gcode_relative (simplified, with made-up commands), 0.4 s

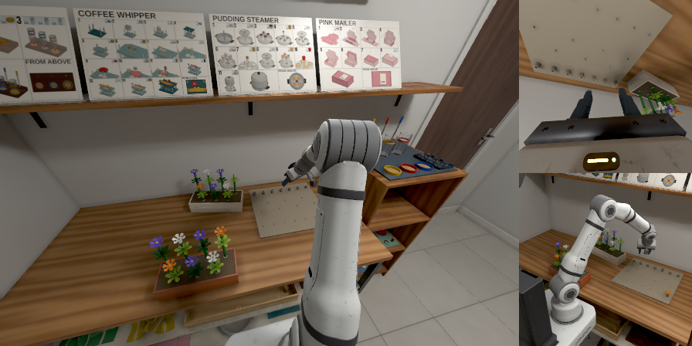R 656 -157 241, 45 20 -87, -43 91 -1, 49. Base. Camera 10 131 765, 81 -18 -56, -21 -98 0

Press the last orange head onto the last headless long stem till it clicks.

G91 G1 X-32.0 Y-87.5 Z-17.1 A-0.4 B-0.1 C1.9 S49.2
